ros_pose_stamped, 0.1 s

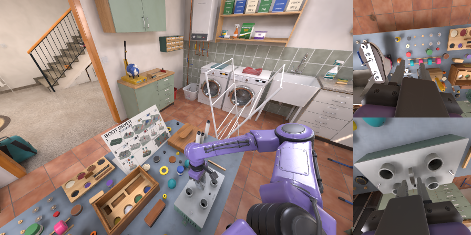R 320 -299 116, -25 -10 -96, 37 -93 0, 26. L 556 555 319, 7 1 -100, 13 -99 0, 38. Base. Camera 126 -44 744, 69 -41 -59, -50 -86 0
right_pose: {position: {x: 0.3200, y: -0.2992, z: 0.1162}, orientation: {x: 0.972, y: 0.188, z: -0.136, w: 0.026}}
right_gripper: {position: 0.0265}
left_pose: {position: {x: 0.5563, y: 0.5554, z: 0.3189}, orientation: {x: -0.997, y: -0.064, z: -0.037, w: 0.001}}
left_gripper: {position: 0.0377}
base: {forward: 0.0000, left: 0.0000, turn_left: 0.000}

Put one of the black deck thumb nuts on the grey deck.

right_pose: {position: {x: 0.3250, y: -0.2824, z: 0.1714}, orientation: {x: 0.970, y: 0.105, z: -0.219, w: 0.024}}
right_gripper: {position: 0.0365}
left_pose: {position: {x: 0.5821, y: 0.5730, z: 0.2566}, orientation: {x: -0.988, y: -0.129, z: -0.083, w: 0.009}}
